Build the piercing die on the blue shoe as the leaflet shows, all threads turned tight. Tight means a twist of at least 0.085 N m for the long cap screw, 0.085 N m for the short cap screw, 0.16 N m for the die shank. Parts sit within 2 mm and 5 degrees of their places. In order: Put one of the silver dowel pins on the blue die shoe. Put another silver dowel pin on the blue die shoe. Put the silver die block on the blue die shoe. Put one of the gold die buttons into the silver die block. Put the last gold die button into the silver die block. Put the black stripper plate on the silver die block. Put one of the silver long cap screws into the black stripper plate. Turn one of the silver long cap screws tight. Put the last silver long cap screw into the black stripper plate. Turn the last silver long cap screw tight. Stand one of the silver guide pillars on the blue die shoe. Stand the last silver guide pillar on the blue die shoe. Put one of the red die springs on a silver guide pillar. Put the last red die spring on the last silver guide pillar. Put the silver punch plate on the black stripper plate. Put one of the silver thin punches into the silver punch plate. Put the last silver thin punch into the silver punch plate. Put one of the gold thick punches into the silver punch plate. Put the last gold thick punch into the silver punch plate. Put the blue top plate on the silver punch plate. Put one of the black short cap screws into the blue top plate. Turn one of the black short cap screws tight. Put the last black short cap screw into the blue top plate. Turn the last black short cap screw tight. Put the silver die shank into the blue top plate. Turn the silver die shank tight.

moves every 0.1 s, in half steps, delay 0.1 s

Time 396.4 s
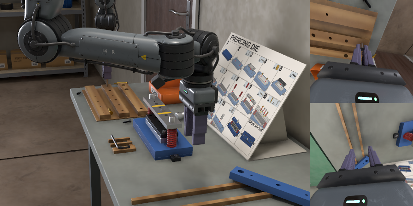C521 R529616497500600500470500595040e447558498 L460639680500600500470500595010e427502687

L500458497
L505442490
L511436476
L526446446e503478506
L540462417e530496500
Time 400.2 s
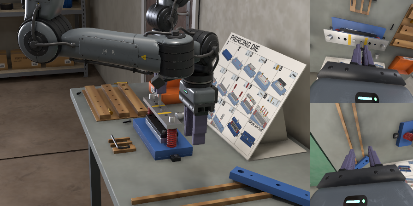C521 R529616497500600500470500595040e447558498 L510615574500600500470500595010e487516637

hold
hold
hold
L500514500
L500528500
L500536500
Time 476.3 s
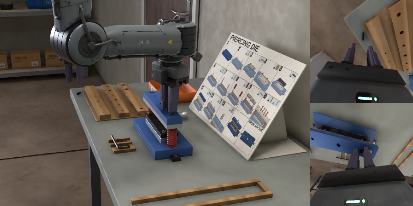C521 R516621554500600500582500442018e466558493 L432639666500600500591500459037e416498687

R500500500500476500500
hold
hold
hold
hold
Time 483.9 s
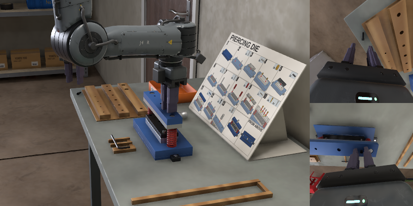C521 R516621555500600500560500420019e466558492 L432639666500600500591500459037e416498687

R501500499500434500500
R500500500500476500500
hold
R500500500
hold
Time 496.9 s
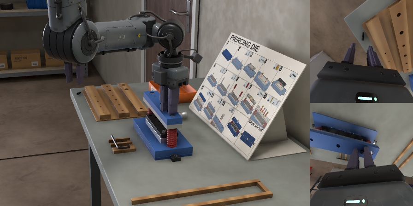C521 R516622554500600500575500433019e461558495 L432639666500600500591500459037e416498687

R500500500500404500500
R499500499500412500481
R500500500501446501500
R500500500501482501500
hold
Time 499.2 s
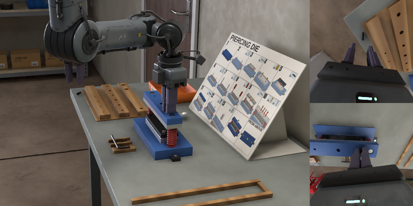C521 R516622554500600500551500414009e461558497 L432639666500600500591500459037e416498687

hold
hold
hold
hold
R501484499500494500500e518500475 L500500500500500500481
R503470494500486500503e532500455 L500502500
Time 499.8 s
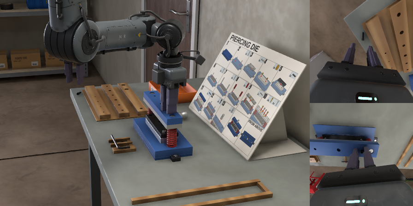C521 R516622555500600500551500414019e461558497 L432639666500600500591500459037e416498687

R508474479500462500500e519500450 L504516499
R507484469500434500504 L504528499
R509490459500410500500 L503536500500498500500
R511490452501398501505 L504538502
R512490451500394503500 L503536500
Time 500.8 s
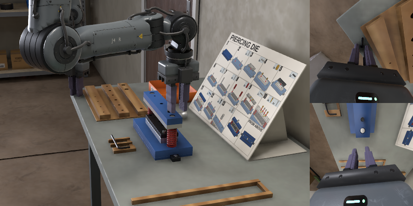C521 R521613532500600500579500562024e452557477 L433652666500600500591500460018e422508683

R512490451500394500500
R512490451500394500500
R511490452500392500500
R512492454500394500500
R510492455500400500500
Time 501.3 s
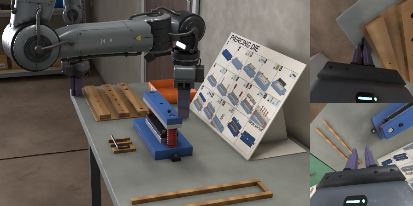C521 R524611520500600500499500600024e444557478 L433652666500600500591500460008e423509683

R512492459500408500500
R510494466500424500500
R508494473499440499500
R504496480499458499500
R502498487500474500500
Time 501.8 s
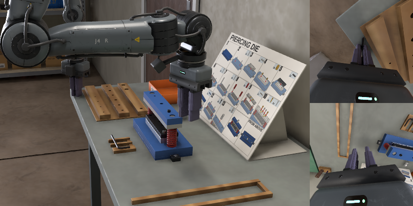C521 R527609510500600500430500572024e440556486 L433652666500600500591500460008e423509683

R502498496500486500500
hold
R500500500
hold
L500496500
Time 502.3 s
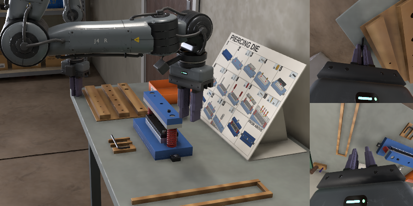C521 R527609510501600500426500567024e439556486 L433652666500600500591500460008e423509683

L500480500
L503464497e473472512
L511460482500494500500
L522464458500486500500
L540478431500478500500
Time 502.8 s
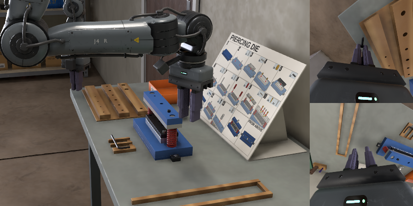C521 R527609510500600500426500567024e439556486 L435643661500600500593500464008e418503685

L549492414500474500500
L549500406500472500500
L549500406500470500500
L551498407500470500500
L552498406500472500500e549544474
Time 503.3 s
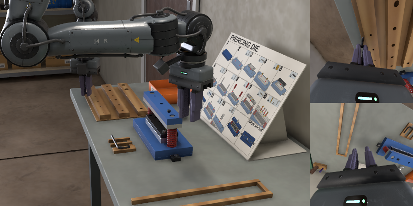C521 R527609510500600500426500567024e439556486 L448642639500600500599500488008e424510682

L551498407500472500500
L552498406500472500500
L549498406500472503500
L551498407500470500500
L551498407500470500500e546550444
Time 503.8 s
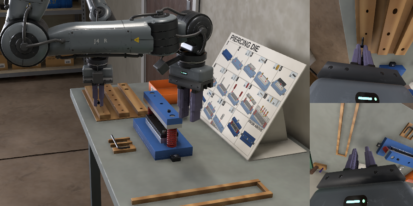C521 R527609510500600500426500567024e440556486 L461642613500600500599500515008e437523673

L549500409500472500500e548550440
L548504416500474500500e540548437
L540510428501476501500e531542439
L525526453500486500500
L511540479500494500500
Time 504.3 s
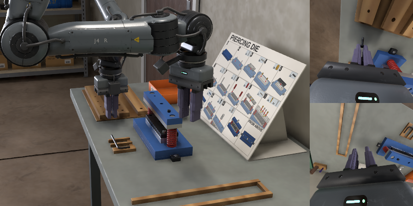C521 R527609510501600500426500567024e440556486 L473643591500600500592500538008e448536656

L503538497
L501526501
L500518500
L497512500
L499506501
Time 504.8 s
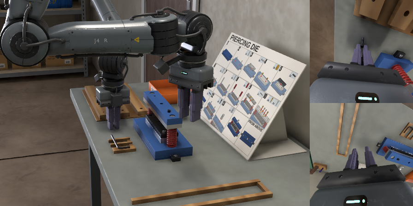C521 R527609510500600500426500567024e439556486 L474651589500600500592500540008e449540651

hold
hold
hold
L500500500500500500513
hold
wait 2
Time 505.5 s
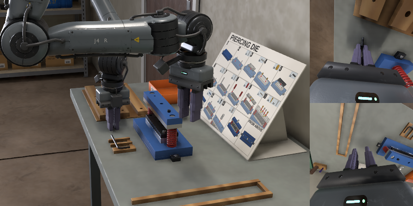C521 R527609510500600500426500567024e439556486 L474652590500600500592500540016e449540651

L500498500
L500484500
L499468501500498500511
L495458510500494500500
L491456517500490500504
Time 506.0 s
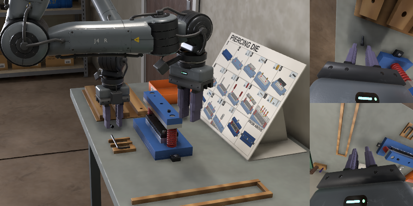C521 R527609510500600500426500567024e439556486 L474648590500600500592500540032e448539652

L485466528500486500500
L482478530500482500500
L483486526500484500500e483486523
L488492516500490500500
L497496508
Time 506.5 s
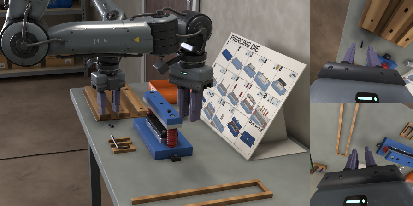C521 R527609510500600500426500567024e439556486 L470640596500600500585500552036e443535660

hold
hold
hold
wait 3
L500514500500504500483
L501528501500508500500
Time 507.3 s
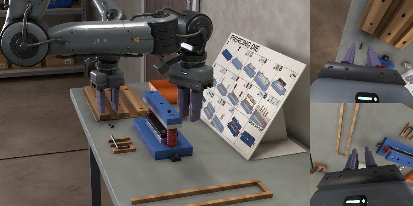C521 R527609510500600500426500567024e439556486 L470640597500600500585500553036e442535661

L501536501500508500500
L504538502500508500500
L503536500500506500500
L500528500
L500520500
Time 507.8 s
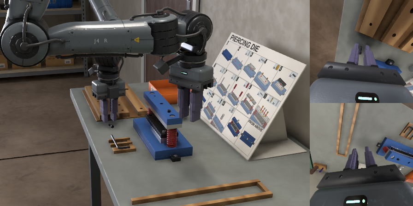C521 R527609510501600500426500567024e439556486 L470649598500600500588500547019e444537657

L500512500
L500506500
hold
hold
L500500500500500500481
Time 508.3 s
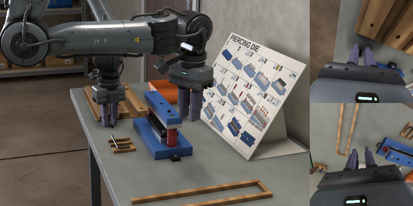C521 R527609510500600500426500567024e439556486 L470652598500600500588500547019e444538656

hold
hold
hold
hold
hold
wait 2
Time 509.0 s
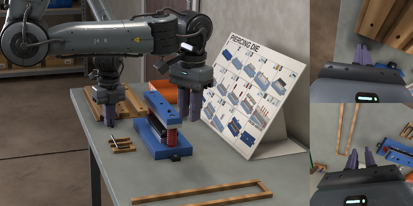C521 R527609510500600500426500567024e439556486 L470652598500600500588500547003e444538656

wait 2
L500482500
L500464500499500499500
L503454494492498494500
R497500503 L508452482479494489500
R488500516 L513456467463490480500e463464548
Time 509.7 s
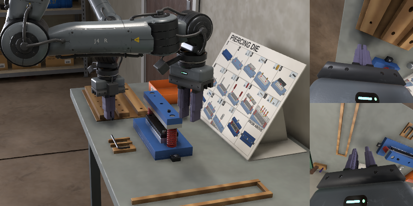C521 R527609510500600500426500567024e439556486 L471643596504600493587500549003e440534663

R476498533 L519462456452486471500
R462496551 L522462453446486465500
R450496564 L523458451444486459500
R438496581 L526456454445484458500
R434494591 L525456456447484457500
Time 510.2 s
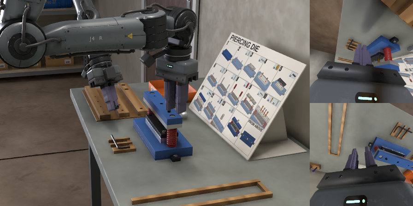C521 R517608523501600500426501568024e438556481 L476633584533583454581500559003e428528670

R432494595 L524456459448484455500
R434494596 L523454460451484455500
R431494596 L519456464454486458500e476538459
R432492595 L514460468459488461500e482542454
R437494591 L512468475467490467500
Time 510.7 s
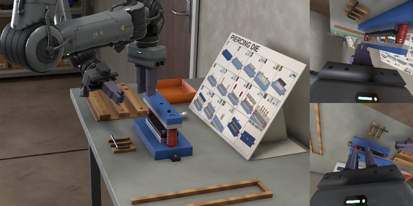C521 R496606551501600500426501567024e448557475 L482620573566532432571500570003e417536662

R441494584 L509476481477490475500
R453494570 L506482486484494482500
R464496555 L503488492489496488500
R473498538 L503494497495498494500
R482496525
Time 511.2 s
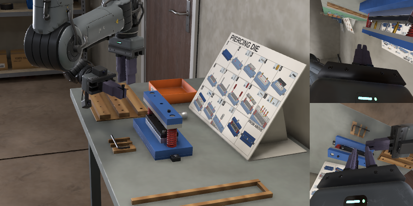C521 R485605568501600500426501568024e455558482 L484615570573512433568500574003e414542655

R492498512
hold
hold
hold
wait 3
R499512499
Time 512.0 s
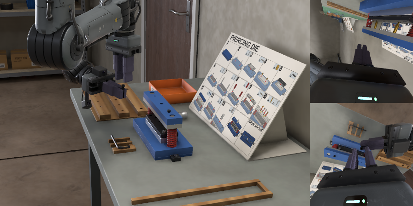C521 R484605570500600500426500567024e455558484 L484615570573511433568500574003e414542655

R499522499
R499520499
R499514499
R500508500
hold
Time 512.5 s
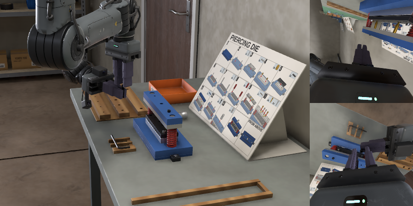C521 R483609570500600500426500567024e456558484 L484615570573511433568500574003e414542655

hold
R500500500500500500476
hold
hold
hold
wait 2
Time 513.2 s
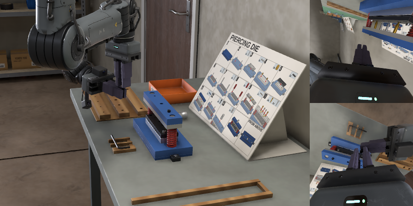C521 R483609570500600500426500567009e456558484 L484615570573511433568500574003e414542655

hold
hold
L500500500500500500514
hold
hold
hold
